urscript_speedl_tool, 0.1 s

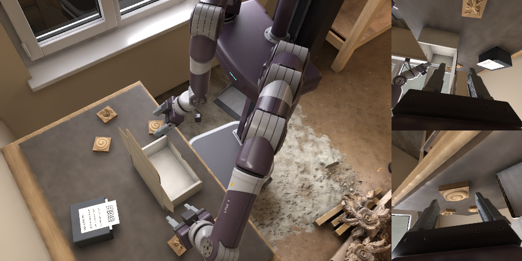R -97 1062 685, -65 76 -5, 10 1 -100, 80. L -3 909 283, -41 72 56, -81 0 -59, 50. Base. Camera 1115, 4 85 53, 100 -4 0

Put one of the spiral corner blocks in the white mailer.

speedl(in_tool([0.009, -0.003, 0.054, 0.00, 0.00, 0.00]), a=5) # right
rq_move(38) # right
speedl(in_tool([0.000, 0.000, 0.000, 0.00, 0.00, 0.00]), a=5) # left
rq_move(119) # left
set_base([0.000, 0.000, 0.00])
